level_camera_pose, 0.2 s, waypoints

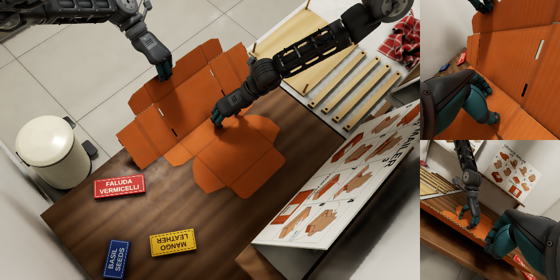R -83 923 661, 21 96 -20, 67 -29 -69, 0, tips 14 34 123, 20 47 124, 4 51 122, -13 50 122. L 110 1059 598, 4 100 3, 92 -4 40, 50, tips 15 -14 125, 20 -80 126, 4 -79 126, -12 -80 122. Base. Camera 1079, 5 90 43, 100 -5 0
R479731415521596480567471431000t500500500i500500500m500500500r500500500 L528765400504600503592496540050t500500500i500500500m500500500r500500500 B500500500

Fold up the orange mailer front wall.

R496720398500600501570501428000t505528489i499483492m500498500r500499500 L528766400505600503592494540053i501496500m501497500
